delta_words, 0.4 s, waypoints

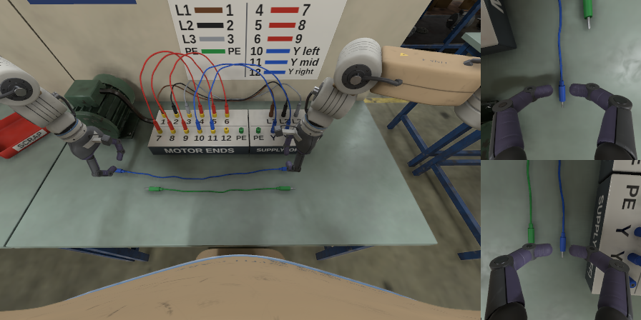R 140 494 316, -21 98 0, -2 0 100, 22, tips 0 -20 130, 0 19 131. L -382 518 313, 21 98 -3, -14 0 -99, 22, tips 0 20 130, 0 -19 130. Base. Head 0 57. Camera 566, 0 84 54, 100 0 0

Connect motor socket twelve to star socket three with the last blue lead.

R left 4 down 53 away 1 ccw 1 tipright 11 open 1i500500500 L left 6 down 31 away 1 tipaway 1 tipleft 11t500501500i500500500
